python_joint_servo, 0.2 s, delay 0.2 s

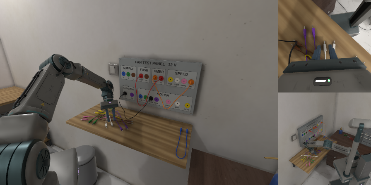R joints -80 59 -38 76 14 79 137, 382 415 38, -3 -51 -86, -100 4 0, 26. Torso joints 555. Base. Camera 212 -313 487, 42 84 -34, 90 -44 2
arm.servo_j([-1.389, 1.037, -0.662, 1.325, 0.249, 1.374, 2.383])
arm.gripper.move(0.026)
torso.move(0.555)
base.move(0.000, 0.000, 0.000)

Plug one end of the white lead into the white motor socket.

arm.servo_j([-1.380, 1.088, -0.649, 1.300, 0.257, 1.364, 2.395])
